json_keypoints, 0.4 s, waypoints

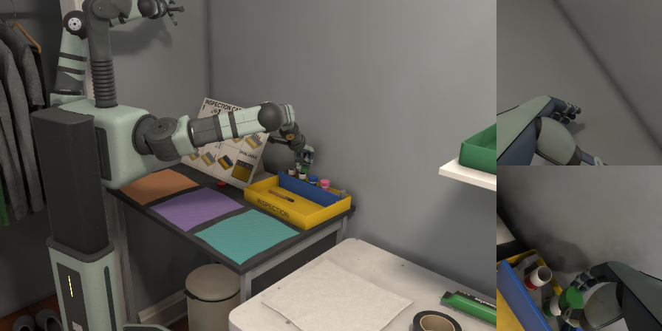R 581 -411 100, 2 -4 -100, 99 -16 3, 25, tips 11 21 104, 21 59 105, 5 59 105, -8 37 47. L 546 137 630, 79 18 -58, -44 -49 -75, 80, tips 12 7 104, 18 -85 106, 3 -86 105, -11 -86 102. Base. Camera -872 -1075 757, 79 49 -38, 53 -85 0
{"right": {"points": [578.8, -405.8, 219.9, 558.6, -407.4, 99.4, 603.4, -414.8, 100.6], "thumb": [11.2, 21.2, 103.9], "index": [20.7, 59.0, 105.3], "middle": [4.7, 59.5, 105.1], "ring": [-8.3, 36.5, 46.8]}, "left": {"points": [450.5, 115.3, 699.8, 524.0, 112.8, 592.6, 567.4, 162.0, 667.7], "thumb": [12.4, 6.8, 104.0], "index": [17.8, -85.2, 105.6], "middle": [3.2, -85.9, 105.0], "ring": [-10.8, -86.4, 101.9]}, "base": [0.0, 0.0, 0.000]}

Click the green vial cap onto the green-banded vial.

{"right": {"points": [575.6, -407.5, 216.0, 563.2, -408.0, 95.6, 593.3, -413.0, 96.4], "thumb": [14.3, 47.4, 94.3], "index": [18.0, 44.2, 101.3], "middle": [4.7, 47.0, 100.7], "ring": [-8.3, 36.6, 46.6]}, "left": {"points": [451.0, 115.2, 700.2, 523.9, 112.8, 592.6, 567.8, 161.8, 667.4], "thumb": [12.4, 6.6, 104.0], "index": [17.8, -85.3, 104.8], "middle": [3.3, -86.1, 104.9], "ring": [-10.9, -86.5, 101.9]}, "base": [0.0, 0.1, 0.000]}
